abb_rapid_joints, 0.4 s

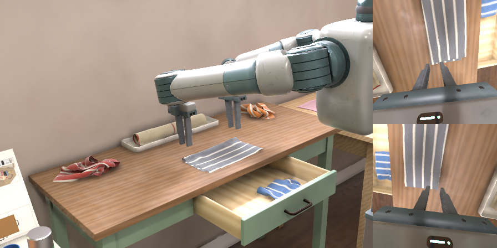R joints 83 19 -101 69 93 -78 -40, 692 -120 941, -10 0 -99, 99 -1 -10, 34. L joints 76 23 -89 69 84 -86 -44, 695 155 942, -11 0 -99, -99 1 11, 34. Torso joints 838. Base. Camera -589 1182 1622, 73 -59 -34, -64 -77 -4
T_ROB_R: MoveAbsJ [82.5,19.2,-101.5,68.6,92.8,-78.1,-40.0], vmax, fine, tool0;
T_ROB_R: g_MoveTo 34.4;
T_ROB_L: MoveAbsJ [76.5,22.6,-89.1,68.8,84.1,-85.6,-44.4], vmax, fine, tool0;
T_ROB_L: g_MoveTo 34.4;
Set_torso [838.0];
Set_base [0.0,0.0,0.0];

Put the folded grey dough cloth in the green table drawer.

T_ROB_R: MoveAbsJ [83.2,20.0,-101.3,70.4,92.4,-78.0,-39.0], vmax, fine, tool0;
T_ROB_L: MoveAbsJ [76.9,23.5,-88.7,70.6,83.8,-85.5,-43.6], vmax, fine, tool0;
Set_base [-0.1,0.0,0.0];
